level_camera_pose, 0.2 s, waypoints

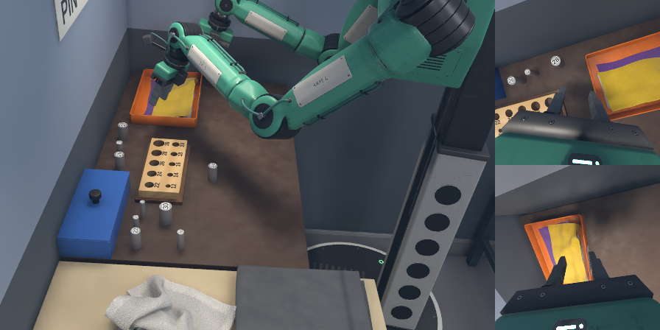R -78 774 1595, -31 95 0, 95 31 1, 45. L -188 777 1333, -36 93 2, 42 14 90, 45. Base. Camera 899, 5 60 80, 100 -8 0
R481693649469595500595531501045 L453694583464593502542514590045 B500500500

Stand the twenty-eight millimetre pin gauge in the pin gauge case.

R480694649468595500595532501045 L447695580463593502529510595045
